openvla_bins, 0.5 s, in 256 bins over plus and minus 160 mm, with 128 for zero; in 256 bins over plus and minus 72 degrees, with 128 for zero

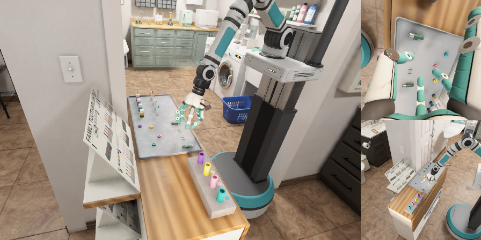R 29 11 980, -34 90 27, -88 -41 24, 57, tips 0 -37 147, 113 -37 129, 21 30 147, -22 29 146, -113 -37 129. Base. Camera 632, 9 -84 -53

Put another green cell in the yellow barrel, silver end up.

102 100 194 157 93 94 93 128 128 128 128 128 128 128 128 128 128 128 128 128 128 128 128 128 128
